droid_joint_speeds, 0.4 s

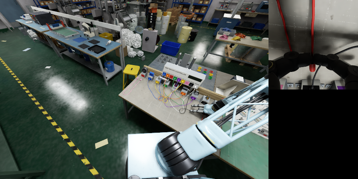R joints 68 45 8 115 14 11 -133, 398 -531 35, 21 -8 -98, 55 83 5, 0, tips 0 -14 158, 30 112 167, 0 9 160, -30 111 168. Torso joints 544. Base. Camera 17 199 902, 65 -3 -76, -5 -100 0

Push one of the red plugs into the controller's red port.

[-0.13, -0.43, -0.07, 0.16, 0.03, 0.25, 0.11, 1.00, 0.000, 0.000, 0.000, 0.000, -0.008, 0.006, 0.000, 0.000, 0.000, 0.000, -0.010, 0.007, -0.002, 0.000, 0.000, 0.000]
